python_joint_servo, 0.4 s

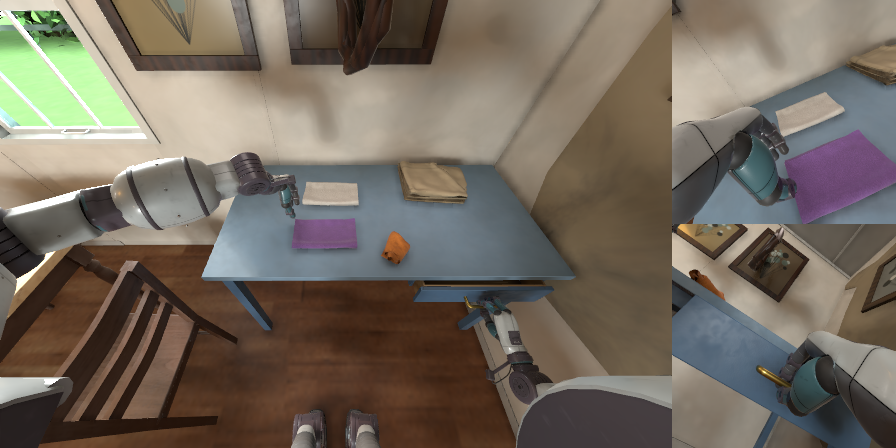R joints -7 63 -50 81 -102 -65 167, 406 -549 706, 81 0 -58, 58 0 81, 0, tips 22 51 151, 31 67 153, 7 68 152. L joints 73 52 -83 110 46 -59 72, 661 151 973, -7 -20 -98, -100 -1 7, 44, tips 21 -26 153, 30 -90 155, 6 -90 155. Torso joints 569. Base. Head 0 50. Camera 105 -1 1544, 64 0 -77, 0 -100 0
right.servo_j([-0.121, 1.100, -0.871, 1.415, -1.775, -1.133, 2.913])
right.gripper.move(0.000)
right.move_thumb(0.022, 0.051, 0.151)
right.move_index(0.031, 0.067, 0.153)
right.move_middle(0.007, 0.068, 0.152)
left.servo_j([1.268, 0.913, -1.447, 1.922, 0.800, -1.037, 1.251])
left.gripper.move(0.044)
left.move_thumb(0.021, -0.026, 0.153)
left.move_index(0.030, -0.090, 0.155)
left.move_middle(0.006, -0.090, 0.155)
torso.move(0.569)
base.move(0.000, 0.000, 0.000)
head.move(-0.001, 0.873)

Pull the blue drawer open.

right.servo_j([-0.201, 1.129, -0.879, 1.452, -1.773, -1.215, 2.903])
right.move_thumb(0.024, 0.072, 0.143)
right.move_index(0.029, 0.054, 0.148)
right.move_middle(0.007, 0.063, 0.150)
left.servo_j([1.268, 0.915, -1.447, 1.924, 0.800, -1.037, 1.251])
left.move_index(0.030, -0.090, 0.154)
head.move(0.000, 0.873)
